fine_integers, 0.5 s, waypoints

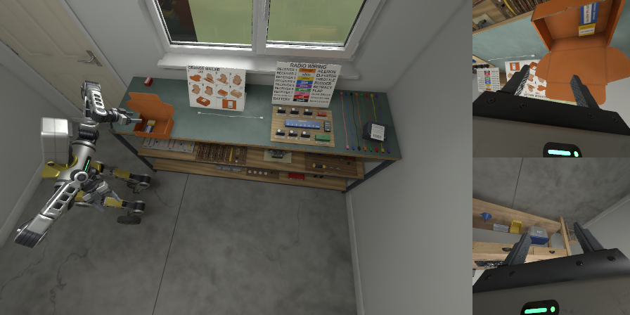R 355 -243 203, 30 -44 -85, 82 58 -1, 80. L 401 271 268, 41 51 -76, -79 62 -1, 77. Base. Camera 1075 -474 1233, -5 44 -90, 100 2 -5
35549,-24297,20322,12062,23314,-3534,8037,40064,27057,26811,-10854,22239,3878,7670,0,0,0

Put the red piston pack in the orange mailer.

35544,-24298,20341,12062,23314,-3535,8037,45231,35484,36580,-8715,20191,4580,7670,7,-1,-1
